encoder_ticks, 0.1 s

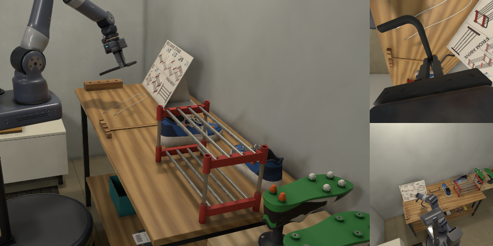R joints -11 27 95 -30 53 -83, 505 -3 222, 21 -36 -91, 92 38 6, 12. Torso joints 517. Base. Camera -427 -1734 765, 56 73 -39, 80 -59 5
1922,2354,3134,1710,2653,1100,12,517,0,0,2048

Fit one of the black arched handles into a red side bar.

1981,2320,3148,1623,2670,1231,0,517,0,0,2048
